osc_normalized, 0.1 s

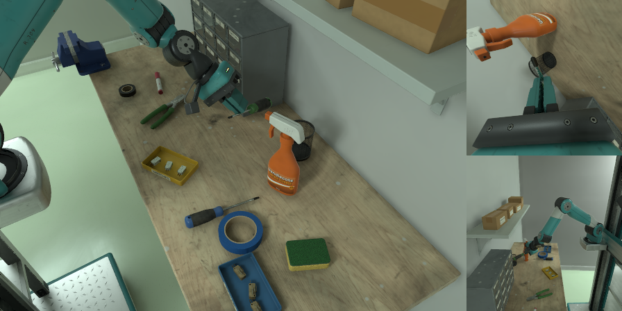R 750 -77 168, 48 -51 -71, -47 53 -70, 4. Camera 386 -674 709, 35 61 -71, 85 -52 -3

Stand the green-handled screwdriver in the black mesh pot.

[0.058, -0.033, 0.042, -0.132, 0.087, 0.183, 1.00]
